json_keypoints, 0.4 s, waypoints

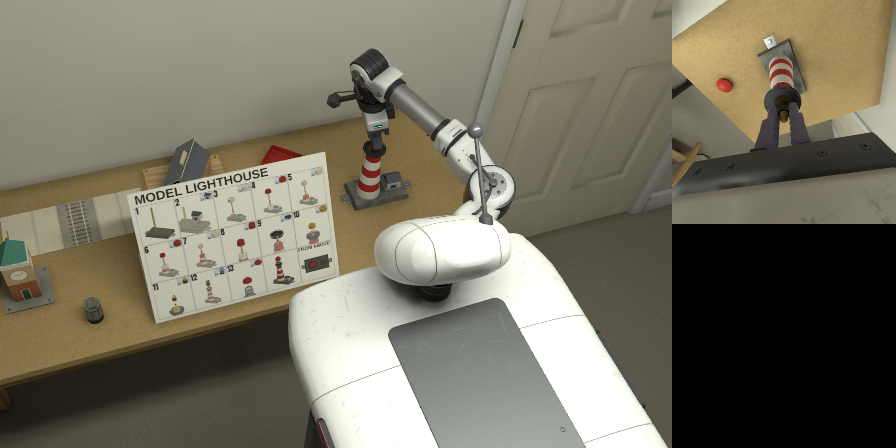R 769 -199 193, -4 -17 -98, 98 -19 0, 15. Base. Camera -363 426 1548, 55 -27 -79, -35 -94 7
{"arm": {"points": [772.9, -177.8, 311.5, 751.5, -195.1, 193.4, 785.7, -201.9, 193.3]}, "base": [0.0, 0.0, 0.000]}

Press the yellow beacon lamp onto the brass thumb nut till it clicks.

{"arm": {"points": [773.4, -179.2, 312.6, 745.5, -195.0, 194.6, 791.5, -204.1, 194.2]}, "base": [0.0, 0.2, 0.000]}
